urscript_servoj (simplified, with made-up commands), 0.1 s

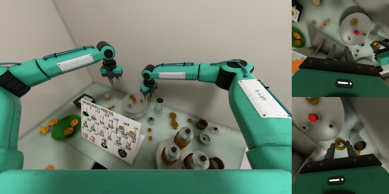R joints 92 16 -105 84 94 -76 33, 619 -20 196, -1 0 -100, 57 -82 0, 38. L joints 93 39 -88 96 92 -93 56, 621 193 318, 1 0 -100, 0 -100 0, 29. Torso joints 709. Base. Head 0 47. Camera 137 1 719, 68 0 -73, 0 -100 0
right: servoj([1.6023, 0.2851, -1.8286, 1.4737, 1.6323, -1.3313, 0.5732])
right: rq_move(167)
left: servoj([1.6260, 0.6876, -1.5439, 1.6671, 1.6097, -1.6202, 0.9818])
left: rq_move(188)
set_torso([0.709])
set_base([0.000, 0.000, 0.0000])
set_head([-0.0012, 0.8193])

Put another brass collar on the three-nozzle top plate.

right: servoj([1.5563, 0.1775, -1.8289, 1.3214, 1.6205, -1.3193, 0.4223])
right: rq_move(190)
left: servoj([1.6646, 0.7416, -1.5164, 1.7269, 1.6555, -1.6734, 0.9970])
set_base([0.000, 0.000, 0.0002])
